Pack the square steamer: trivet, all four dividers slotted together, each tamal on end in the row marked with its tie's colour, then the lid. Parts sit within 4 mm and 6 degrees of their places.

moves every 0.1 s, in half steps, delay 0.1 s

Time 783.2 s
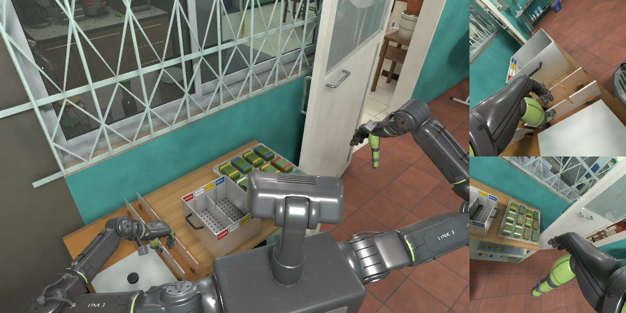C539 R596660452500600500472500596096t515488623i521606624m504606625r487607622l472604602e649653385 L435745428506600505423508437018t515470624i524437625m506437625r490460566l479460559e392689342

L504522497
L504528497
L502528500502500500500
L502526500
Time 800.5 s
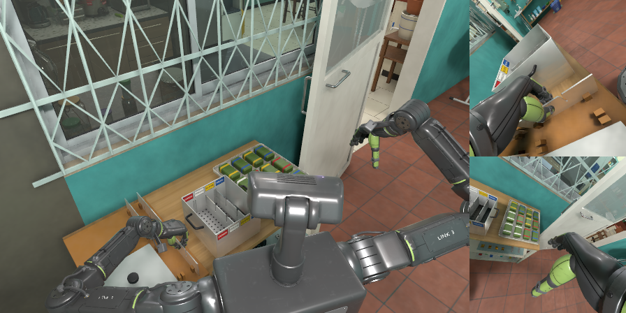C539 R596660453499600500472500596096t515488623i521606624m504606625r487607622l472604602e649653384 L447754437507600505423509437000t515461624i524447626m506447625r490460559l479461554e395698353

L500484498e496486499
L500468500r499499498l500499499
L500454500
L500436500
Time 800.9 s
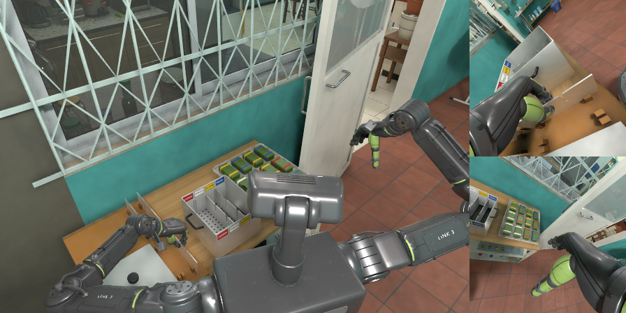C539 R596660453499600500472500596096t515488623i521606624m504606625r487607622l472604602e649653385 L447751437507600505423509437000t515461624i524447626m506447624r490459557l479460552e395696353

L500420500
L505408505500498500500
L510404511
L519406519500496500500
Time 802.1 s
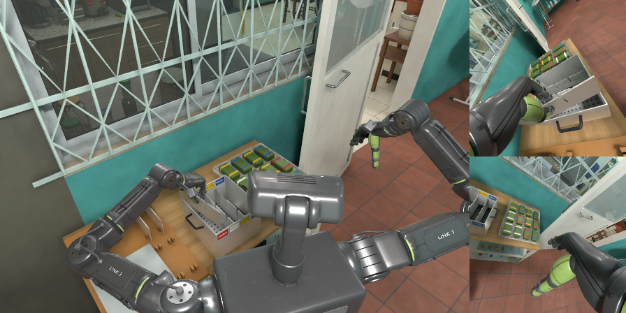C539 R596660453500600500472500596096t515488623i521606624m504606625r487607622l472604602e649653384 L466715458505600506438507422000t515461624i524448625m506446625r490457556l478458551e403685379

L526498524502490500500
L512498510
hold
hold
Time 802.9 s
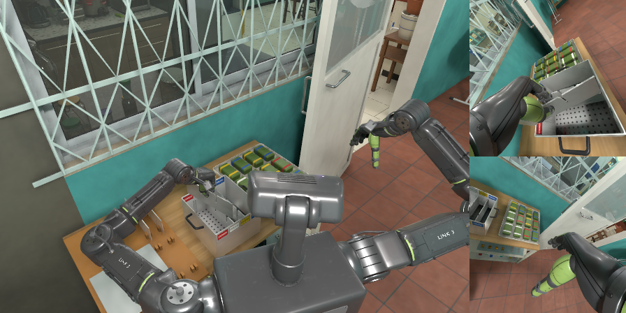C539 R596660453499600500472500596096t515488623i521606624m504606625r487607622l472604602e649653384 L473715465504600507444508418000t515461624i524448625m506446625r490457556l478458551e408685386

hold
hold
hold
L499502496500496500500
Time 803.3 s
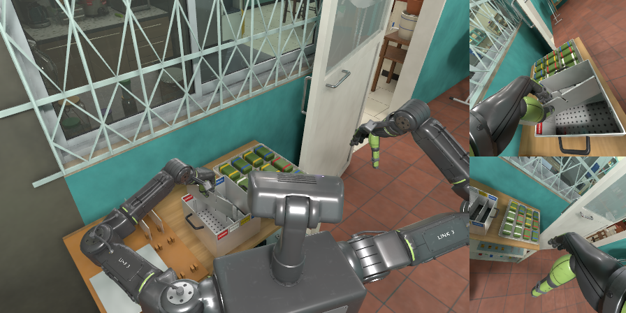C539 R596660453499600500472500596096t515488623i521606624m504606625r487607622l472604602e649653385 L472715465504600507444508418000t515461624i524448625m506446625r490457556l478458551e408685386

L501508494502492502500
L501520494502492502500
L501528496
L499532496500508500500
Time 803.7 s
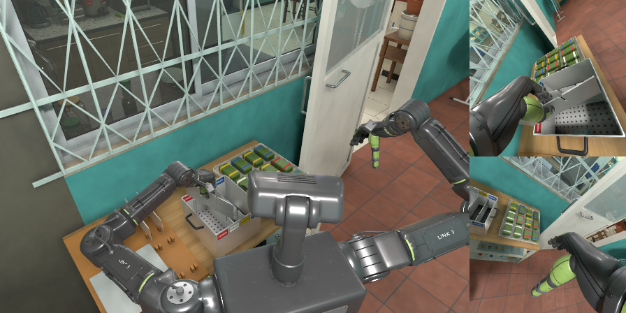C539 R596660453499600500472500596096t515488623i521606624m504606625r487607622l472604602e649653385 L473718464503600508447508415000t515461624i524448625m506446625r490457556l478458551e408686385

L497532496500520500500e500506498
L498530498500530500500e500506498
L498526498500534500500e504514501
L499520496500528500500
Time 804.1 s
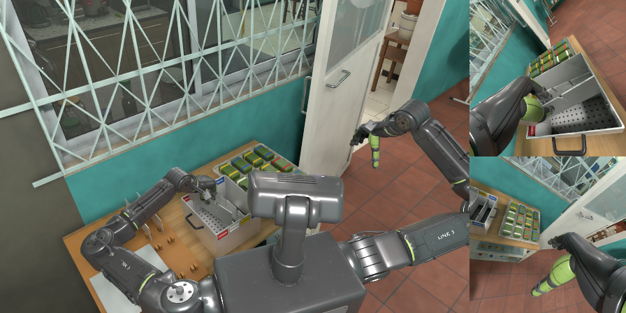C539 R596660453499600500472500596096t515488623i521606624m504606625r487607622l472604602e649653384 L473725464504600507437508423000t515461624i524448625m506446625r490457556l478458551e408688385

L500510498500518500500
L500502498
L497500496500502500500
L497498496
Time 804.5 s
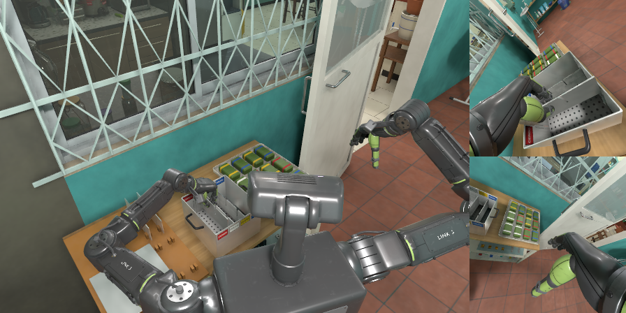C539 R596660453499600500472500596096t515488623i521606624m504606625r487607622l472604602e649653384 L473728464505600506426508433000t515461624i524448625m506446625r490457556l478458551e409691385

hold
hold
L500500498
L500506498
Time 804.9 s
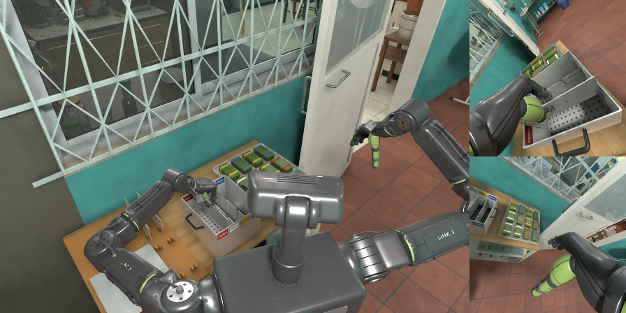C539 R596660453499600500472500596096t515488623i521606624m504606625r487607622l472604602e649653384 L473728464505600506426508433000t515461624i524448625m506446625r490457556l478458551e409691385

L498516498
L498520498502502500500t503489496i499505498m500505497
L498516498
L498510498
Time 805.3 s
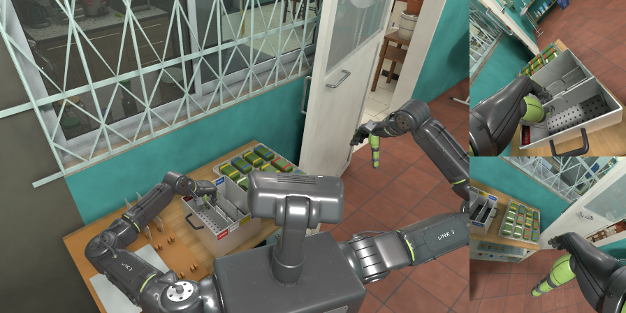C539 R596660453499600500472500596096t515488623i521606624m504606625r487607622l472604602e649653384 L473732464505600507426508434000t515460624i524448625m506446625r490457556l478458551e409692385

hold
hold
hold
L500510498
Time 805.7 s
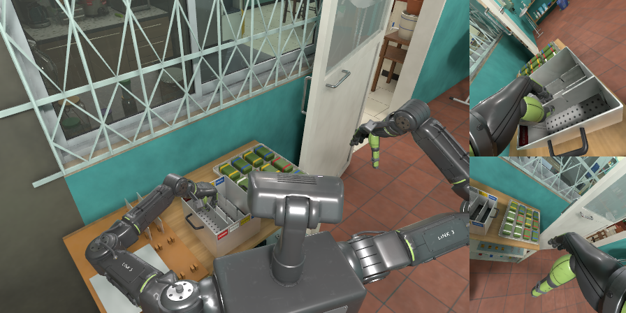C539 R596660453499600500472500596096t515488623i521606624m504606625r487607622l472604602e649653384 L473734464505600507426508434000t516460624i524447625m507446624r490457556l478458551e410693385

L499526496
L497544496
L498552498
L500550498
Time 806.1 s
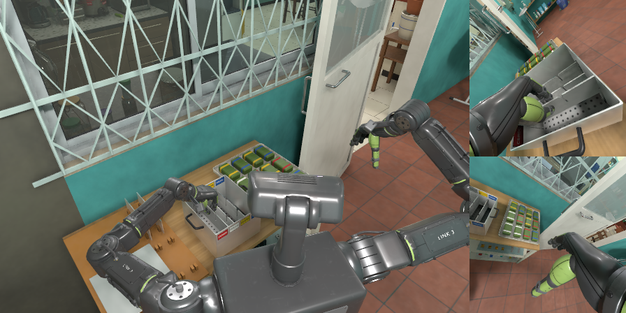C539 R596660453499600500472500596096t515488623i521606624m504606625r487607622l472604602e649653384 L473739464505600507426508434000t516460624i524447625m507446624r490457556l478458550e410696384

L499542496
L499528496
L498514498
L498504498
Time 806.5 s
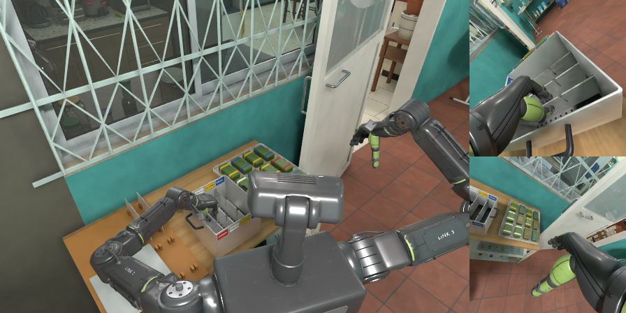C539 R596660453499600500472500596096t515488623i521606624m504606625r487607622l472604602e649653384 L473749464505600507426508434000t516460624i524447625m507446624r490457556l478458551e411701383

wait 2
Lt501495498i499503499m500503499
L500500498t499500500i500501500m500501500
Lt500502500i500498500m500498500
Lt500504500i500495500m500496500
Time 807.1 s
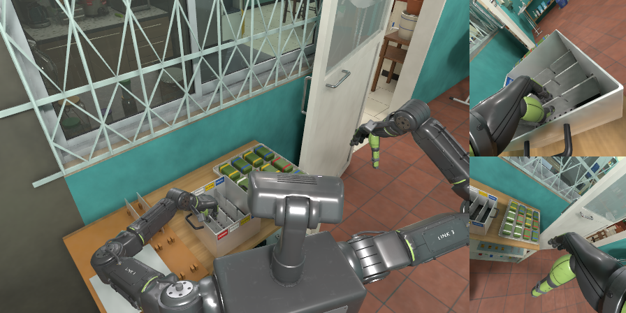C539 R596660453499600500472500596096t515488623i521606624m504606625r487607622l472604602e649653384 L473750464505600507426508434000t515462624i525447626m507446625r490457556l478458551e411701383

Li500495500m500495500
Li500494500m500497500r500500501l500500501
Lt500502500m500498500r500500503l500502504
Lr500503505l501503504
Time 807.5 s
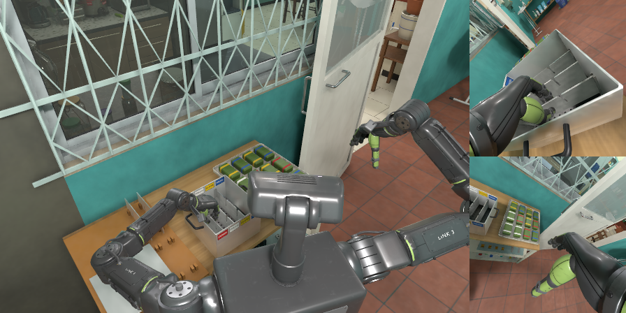C539 R596660453499600500472500596096t515488623i521606624m504606625r487607622l472604602e649653384 L473750464505600507426508434009t515465624i524441625m507441624r490457556l478458551e411701383

L498494498m500499501r500502506l501501503
L498488498i499500500r500501503l501502503
L500474498r500500502l501501503e494482503
L500460498r500500502
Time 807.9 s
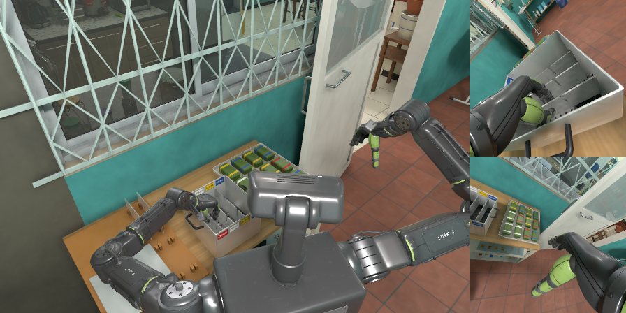C539 R596660453499600500472500596096t515488623i521606624m504606625r487607622l472604602e649653384 L473748464505600507426508434011t515466624i524439625m507440625r490460562l479461556e411701383

L498442498r500500502l500500502
L495428497r500500502
L484422498r500500502l500500501
L466428501r500500502l500499501
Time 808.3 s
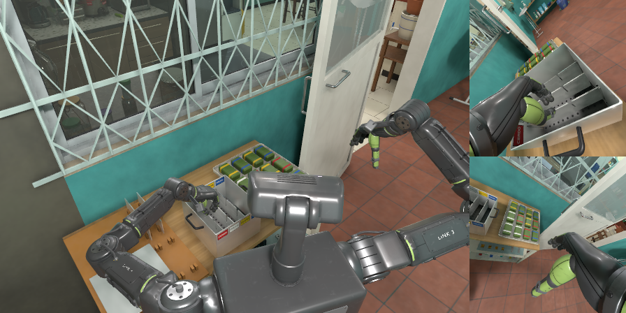C539 R596660453499600500472500596096t515488623i521606624m504606625r487607622l472604602e649653384 L473735464505600507426509434011t515466624i523440625m507440625r490460564l478462558e410695384

L444446503502500502500t500504501i500497500m499497500
L424466504
L406480504502502502500t500503500l501500501
L398492506505502503500m500499500e480490473
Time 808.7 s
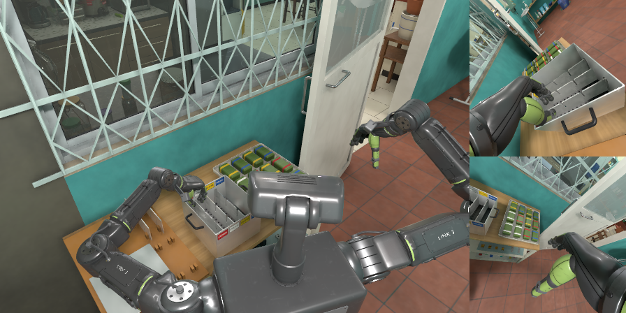C539 R596660453499600500472500596096t515488623i521606624m504606625r487607622l472604602e649653384 L459725465504600508425509434017t515469625i523437625m506437625r490460566l478461559e406690381

L396498506505502503500e482490474
L396498506505502503500
L395500504505502503500
L399504503505502503500
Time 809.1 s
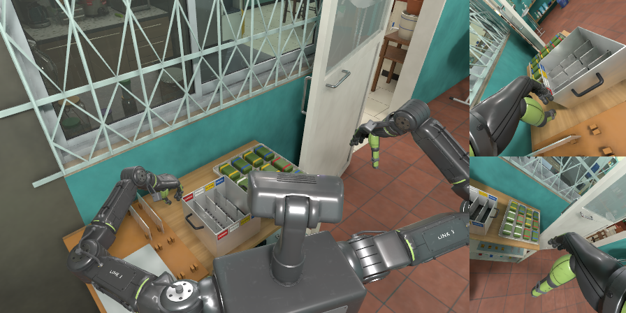C539 R596660453499600500472500596096t515488623i521606624m504606625r487607622l472604602e649653385 L437725467502599512424509436018t515470624i523437625m506437625r490460566l479461560e402688376

L406514504503502504500
L415526503503502504500
L428540503503502504500
L436554502505502503500
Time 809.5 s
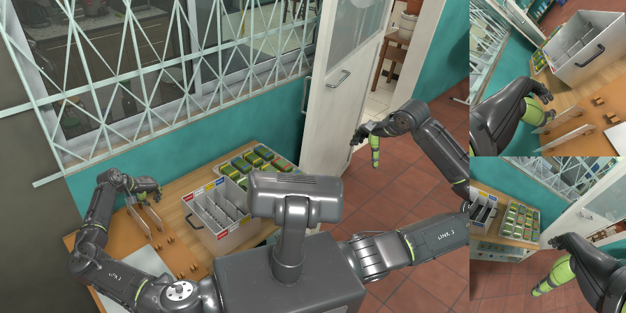C539 R596660453499600500472500596096t515488623i521606624m504606625r487607622l472604602e649653385 L417729468500599514423509437018t515470624i523437625m506437625r490460566l479461560e402690375

L444558503505502503500
L452556501503502504500
L462544500
L473530498
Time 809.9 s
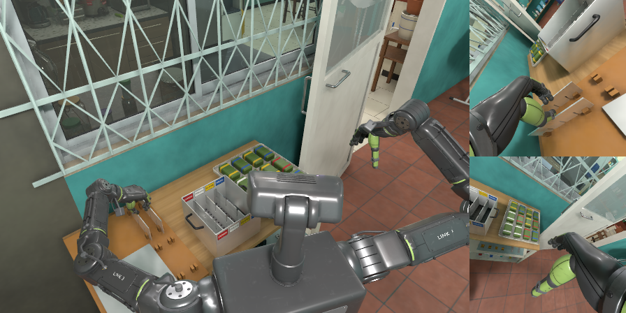C539 R596660453500600500472500596096t515488623i521606624m504606625r487607622l472604602e649653385 L405742469499599517422509439018t515470624i523437625m506437625r490460566l479461560e405694377

L484514498502500502500
hold
hold
L500498498
hold
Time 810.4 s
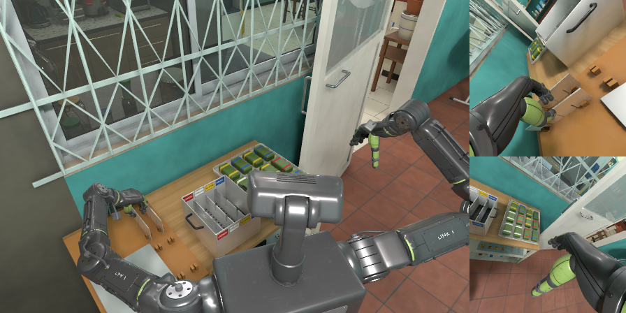C539 R596660453500600500472500596096t515488623i521606624m504606625r487607622l472604602e649653385 L402745469498598518422510439018t515470624i523437625m506437625r490460566l479461560e406695379

L500502500
L500506500
L498514500498498502500
L498522500
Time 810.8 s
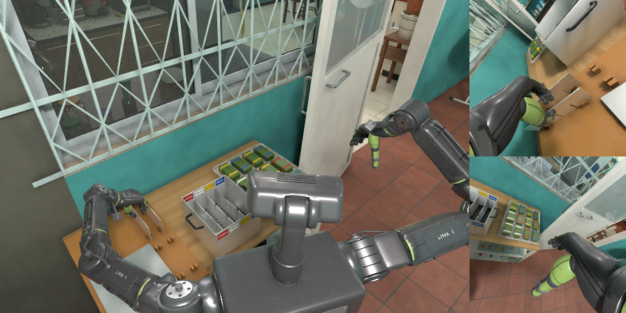C539 R596660453499600500472500596096t515488623i521606624m504606625r487607622l472604602e649653385 L402746470498598517422509439018t515470624i523437625m506437625r490460566l479461560e406695379

L498528500
L500528500
L500520498
L500512498
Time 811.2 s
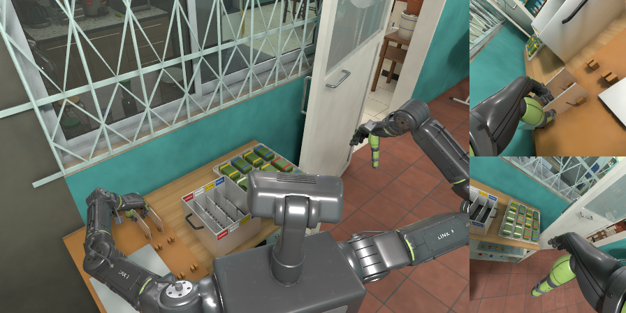C539 R596660453500600500472500596096t515488623i521606624m504606625r487607622l472604602e649653385 L402752470497599516422508438018t515470624i523437625m506437625r490460566l479461560e408698381

L500506498
hold
hold
Lt500496500i500505500m500505500
hold
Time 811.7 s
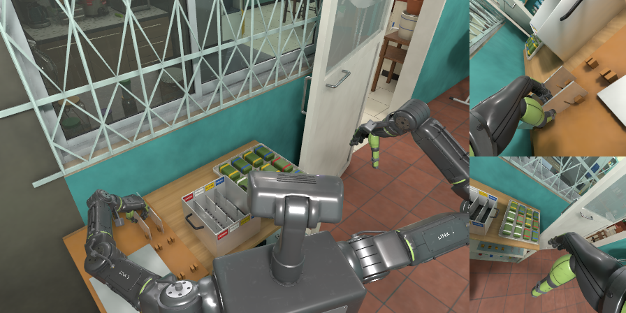C539 R596660453499600500472500596096t515488623i521606624m504606625r487607622l472604602e649653385 L402754470497599517422508438018t515470624i523437625m506437625r490460566l479461560e409698381

Lt500496500i500505500m500505500
Lt500496500i500505500m500506500
Lt500496500i500505500m500505500
Lt500496500i500506500m500506500
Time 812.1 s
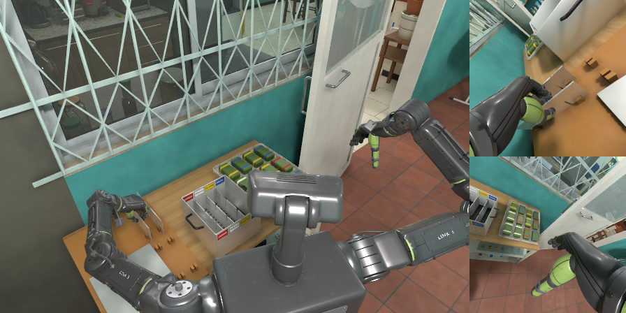C539 R596660453499600500472500596096t515488623i521606624m504606625r487607622l472604602e649653385 L402754470497599517422508438007t515465624i524443626m506443626r490460566l479461560e409698381

Lt500496500i500505500
Lt500499500m500501499
Lt500495498i499503498m500503498r500500499l500500499
Lt501489496i499505497m500505497r500500497l500500497
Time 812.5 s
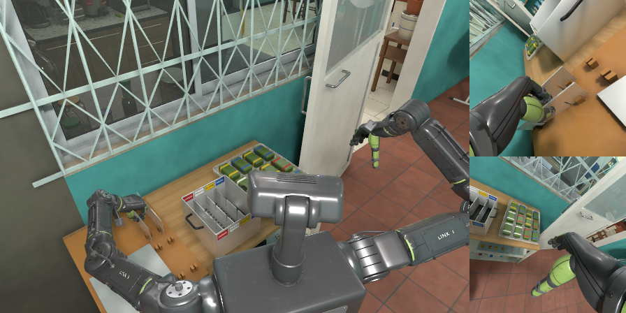C539 R596660453499600500472500596096t515488623i521606624m504606625r487607622l472604602e649653385 L402754470497599517422508438001t515463625i524447626m506447626r490460566l479461560e409698381

Lt501485495i498506497m500506497
Lr500500497l501500497
Li498507498m499507497r500500497l501499497
hold
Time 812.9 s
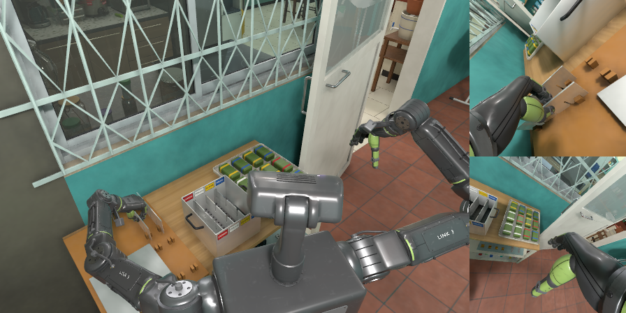C539 R596660453500600500472500596096t515488623i521606624m504606625r487607622l472604602e649653385 L402754470497599517422508438000t515461624i523447625m507448625r490460563l479461557e409698381

Lr500500497l500500498
Lr500500497l500500498
L500492498
L500484498e492486499
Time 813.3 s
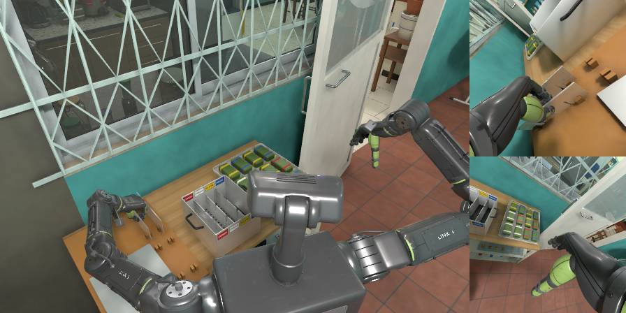C539 R596660453499600500472500596096t515488623i521606624m504606625r487607622l472604602e649653385 L402754470497599517422508438000t515461624i523448626m506448625r490460559l479460553e409698381

L500466498r500499498l500499498
L500448498
L502430500
L504416501500498500500t502486495r499499499l500499499
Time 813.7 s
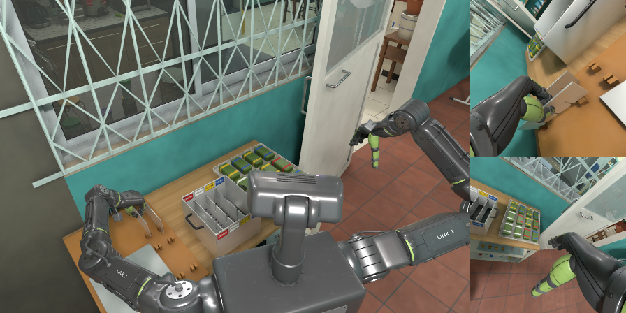C539 R596660453500600500472500596096t515488623i521606624m504606625r487607622l472604602e649653385 L402746470497599516422508438000t515461624i523448626m506448626r490459557l478459551e407695380

L514410502500494500500
L527406502502492500500
L541410504502486500500r500498499
L554418508500480498500
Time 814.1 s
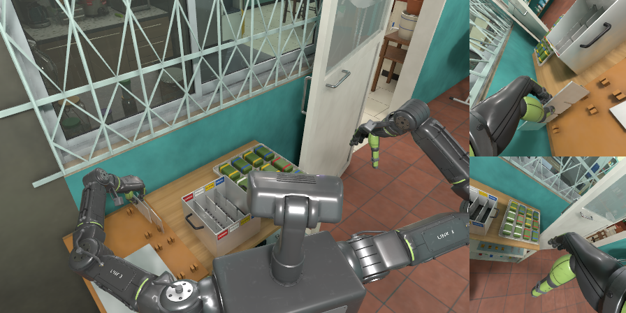C539 R596660453500600500472500596096t515488623i521606624m504606625r487607622l472604602e649653385 L406727471496599517425508434000t515461624i523448626m506448626r490458556l478458551e403688377

L566436508500474498500e488470490
L570452509502470500500
L576474509502468500500
L580488510502466498500
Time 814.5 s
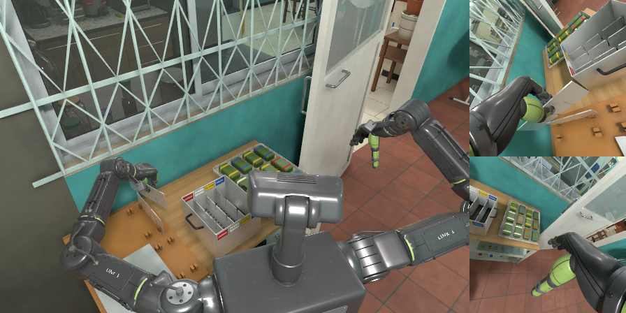C539 R596660453500600500472500596096t515488623i521606624m504606625r487607622l472604602e649653385 L420715473493598516440508421000t515461624i523448626m506448626r490457556l478458550e401683375

L582496510500464498500
L585496511500462498500
L585498511502462500500
L582498510502462500500
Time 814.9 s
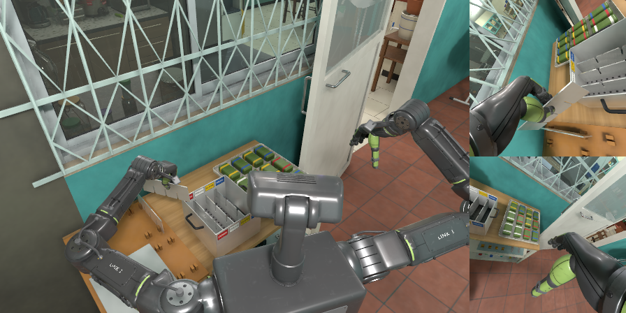C539 R596660453500600500472500596096t515488623i521606624m504606625r487607622l472604602e649653385 L438715475489599513463508407000t515461624i523448626m506448626r490457556l478458550e402681378

L582498510502462500500e536490549
L582496510502462500500
L582496510500462498500
L582496510500462498500
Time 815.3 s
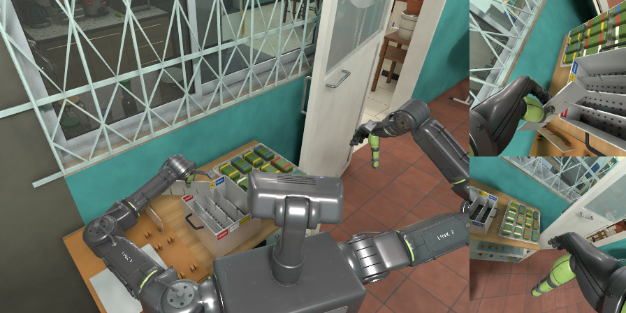C539 R596660453500600500472500596096t515488623i521606624m504606625r487607622l472604602e649653384 L456715478486598510491509401000t515461624i523448626m506448626r490457556l478458550e410680389

L580500510500462500500
L580498508500464500500
L574498507502466500500
L564498506502470500500e575492543
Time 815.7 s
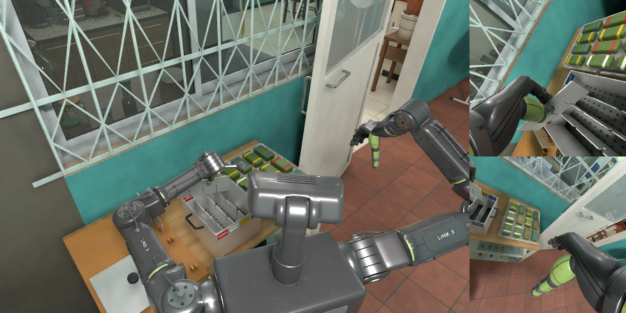C539 R596660453499600500472500596096t515488623i521606624m504606625r487607622l472604602e649653384 L474715481484599506518509402000t515461624i523448626m506448626r490457556l478458550e425679402

L547498505500478500500e559492529
L531496501500486500500e539490518
L514498498e520496509
hold
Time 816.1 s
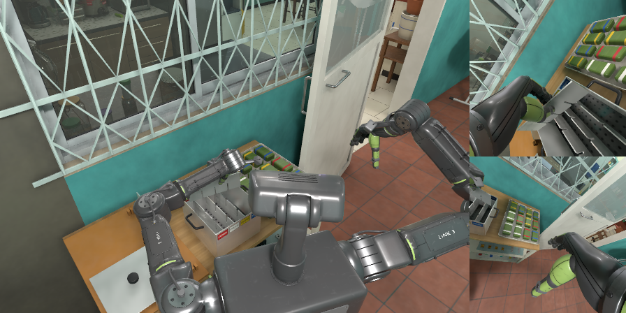C539 R596661453499600500472500596096t515488623i521606624m504606625r487607622l472604602e649653385 L483715482483599504532509406000t515461624i523448626m506448626r490457556l478458550e438678409

hold
L498498498
hold
hold
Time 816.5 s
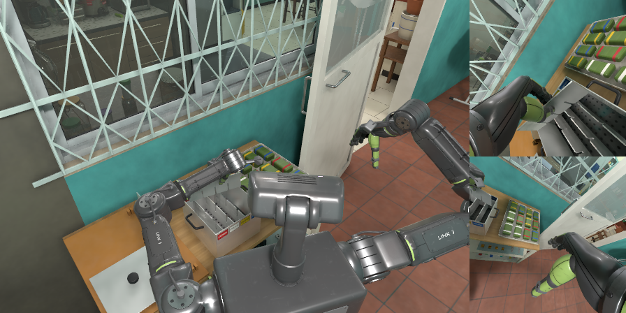C539 R596660453499600500472500596096t515488623i521606624m504606625r487607622l472604602e649653384 L483715482483599504532509406000t515461624i523448626m506448626r490457556l478458550e438678409

hold
L498498498
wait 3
L500502498499498504500
L500508500497498507500
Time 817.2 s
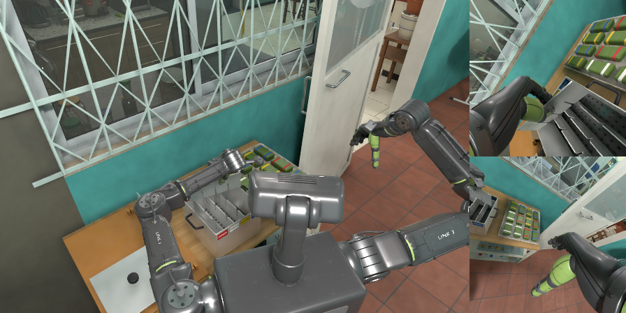C539 R596660453499600500472500596096t515488623i521606624m504606625r487607622l472604602e649653384 L483716482483599504532509406000t515461624i523448626m506448626r490457556l478458550e438678409

L500516500497498507500
L500526500497496507500
L498530500499488504500
L496530501500478502500
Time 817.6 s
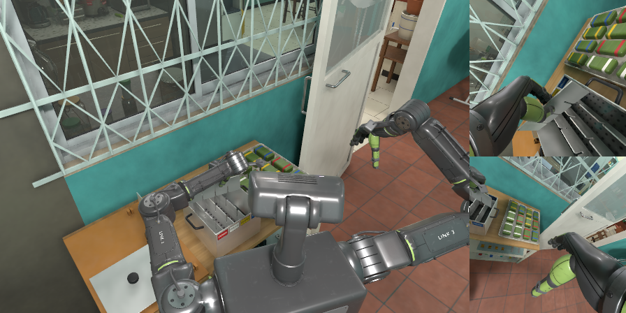C539 R596660453499600500472500596096t515488623i521606624m504606625r487607622l472604602e649653384 L483720482478598501534508406000t515461624i523448626m506448626r490457556l478458550e441679410

L496528503500470502500
L497528505500468500500
L497530505500472500500
L496536501500480500500
